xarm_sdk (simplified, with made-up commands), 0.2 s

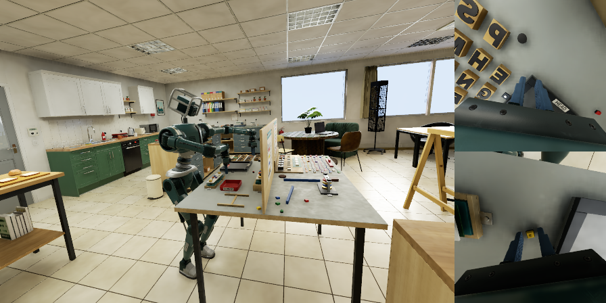R 301 124 18, 0 0 -100, -54 84 0, 30. L 399 502 92, 0 0 -100, 65 -76 0, 20. Base. Camera 1080 -1284 492, -47 87 -19, 88 46 -7
right.set_servo_cartesian([301.0, 123.6, 18.4, -179.9, 0.2, -147.3])
right.set_gripper_position(232)
left.set_servo_cartesian([399.2, 502.4, 91.7, -180.0, -0.1, 40.7])
left.set_gripper_position(154)
base.move(0.0, 0.0, 0.0)

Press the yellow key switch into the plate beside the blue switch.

right.set_servo_cartesian([301.1, 123.5, 18.6, -179.9, 0.2, -147.3])
left.set_servo_cartesian([399.2, 502.3, 91.7, -180.0, -0.1, 40.8])
base.move(0.1, 0.0, 0.0)
